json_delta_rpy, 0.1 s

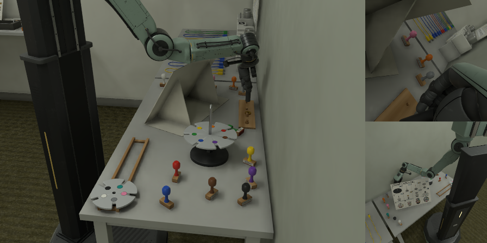R 455 508 118, 22 14 -97, -53 85 0, 13, tips 20 38 148, 31 71 150, 8 70 150, -14 52 67. Base. Camera 962 -879 728, -46 75 -47, 86 52 0

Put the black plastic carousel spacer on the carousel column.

{"arm": {"position": {"x": 0.5, "y": -4.2, "z": 7.6}, "rotation": {"roll": 0.0, "pitch": 0.0, "yaw": -0.5}, "grip": 0.00}}
